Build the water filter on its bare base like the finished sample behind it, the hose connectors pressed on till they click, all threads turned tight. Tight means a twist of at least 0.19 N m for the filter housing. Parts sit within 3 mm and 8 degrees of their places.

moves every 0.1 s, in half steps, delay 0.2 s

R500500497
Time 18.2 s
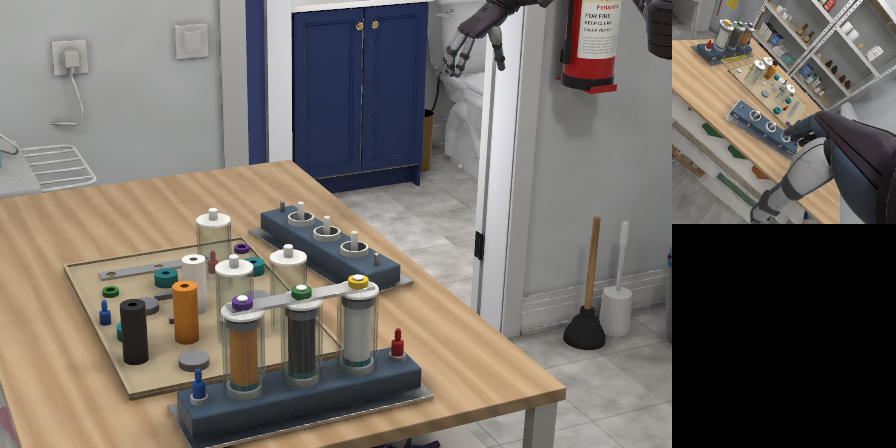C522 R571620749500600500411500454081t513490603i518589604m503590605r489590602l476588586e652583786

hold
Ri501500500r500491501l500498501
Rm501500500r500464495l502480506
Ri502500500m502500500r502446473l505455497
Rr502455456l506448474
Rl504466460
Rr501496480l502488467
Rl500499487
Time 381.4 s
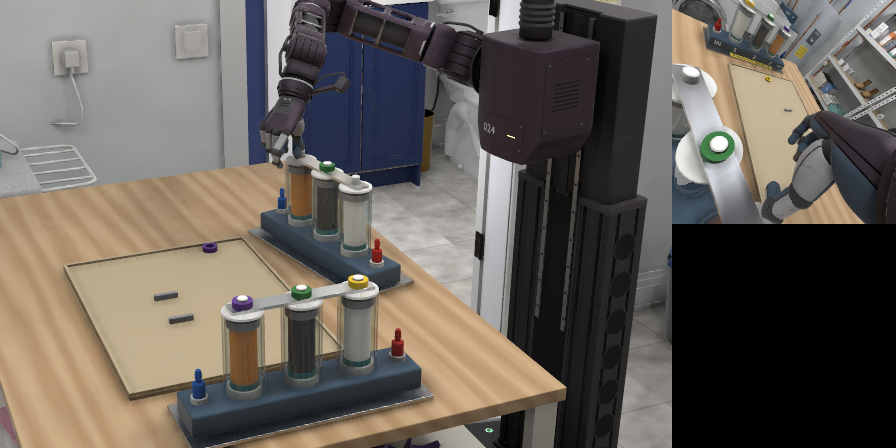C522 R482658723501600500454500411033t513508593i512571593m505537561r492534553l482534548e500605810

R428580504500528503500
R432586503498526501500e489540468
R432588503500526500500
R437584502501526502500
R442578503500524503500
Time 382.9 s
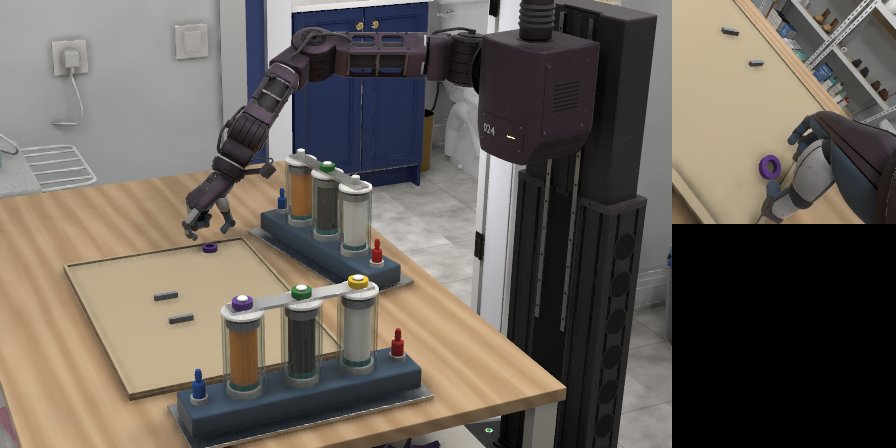C522 R448695725500600500420500440030t513510592i513569592m505537562r492534555l482533550e495626796

R503524500t499504499i500497499l500500499e499506488
R502516499t500501500i500499500l500499500e501502492
Rt500502500i500497500e500500493
R503502500t500499500i500500501
Rt501499500
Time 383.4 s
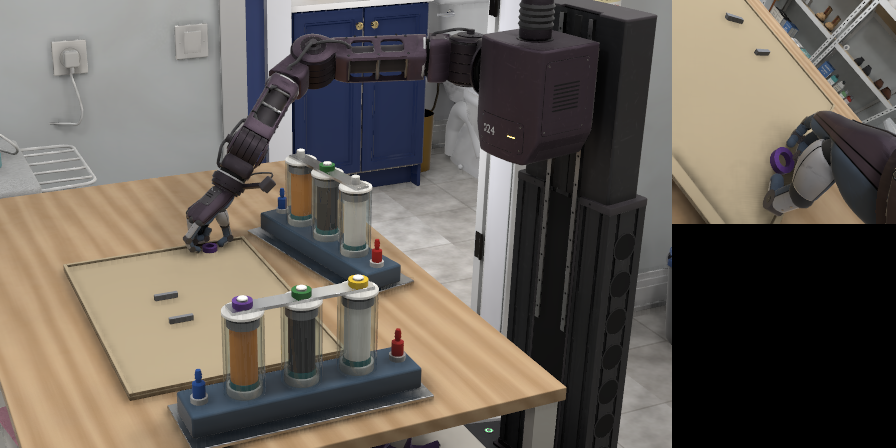C522 R448702725500600500420500440023t513515590i513565591m505537562r492534555l482533550e495629794

Rt500499500
hold
Rt500504500i500495500
Rt500505500
hold
Ri500495500
Ri500495500
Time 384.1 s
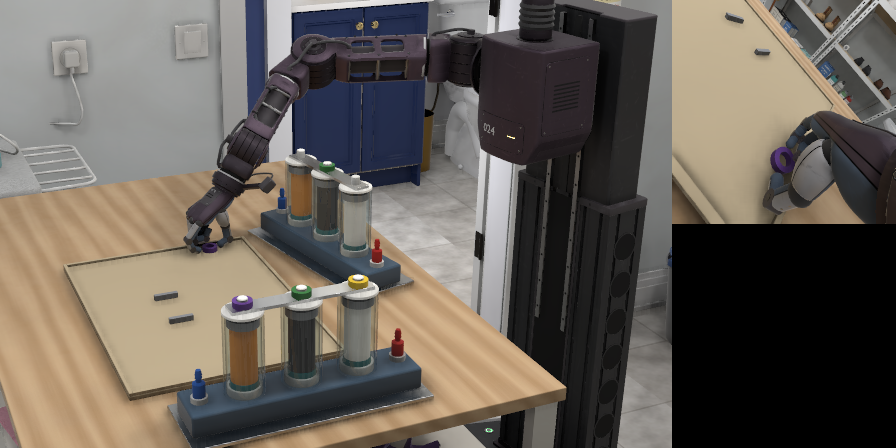C522 R448701725500600499420500440020t514516591i514562592m505537562r492534555l482532550e495629794

Rt500497500i501495500
Rt500496500i501495500
Ri501495500
Ri500495500
Ri500495500
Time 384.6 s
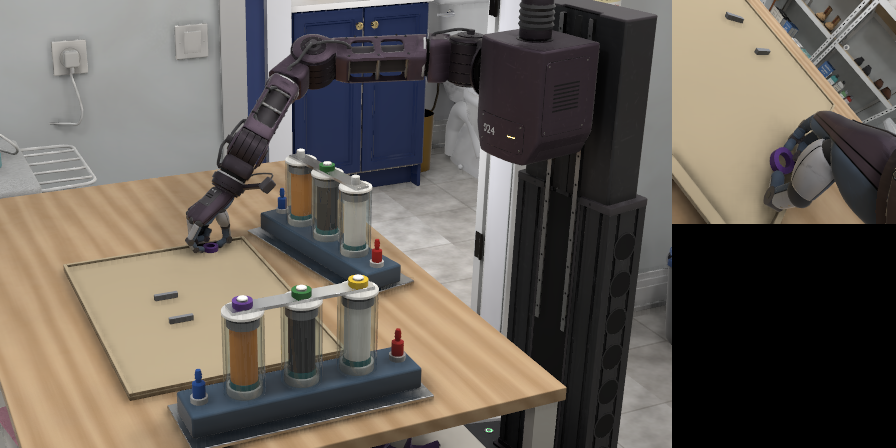C522 R448702725500600500420500440017t513517591i515556591m505537562r492534555l482532550e495629794

Ri500495500
R503500500t500501500i500499500
Rt500504499i500498499m500500499r499500499l500501499
R503502500t500507499i501496498m500500497r500500498l500500498
Rt500507498i501494497r500500497l501500498
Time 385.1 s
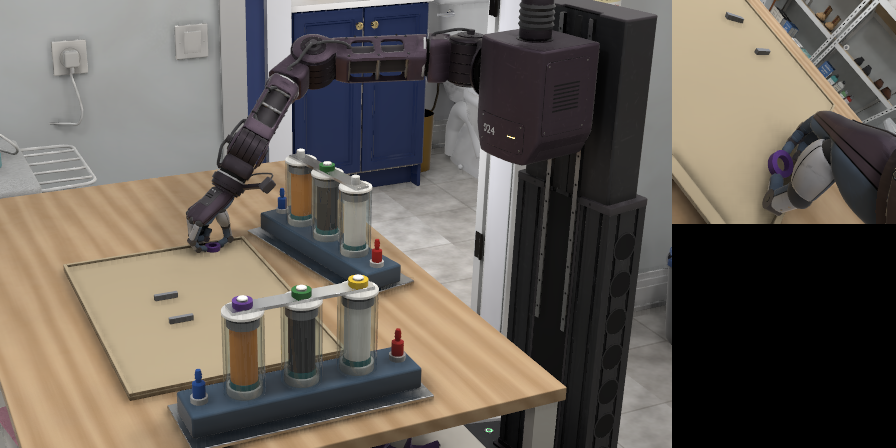C522 R448702725500600500420500440017t513515591i515552592m505537562r492534555l482532550e495629794

Rm500500497l501500498
Rt500504498m500500497r500500498l501500498
Rr500500498l500500498
Rm500500497r500500498l500500498
R502500499
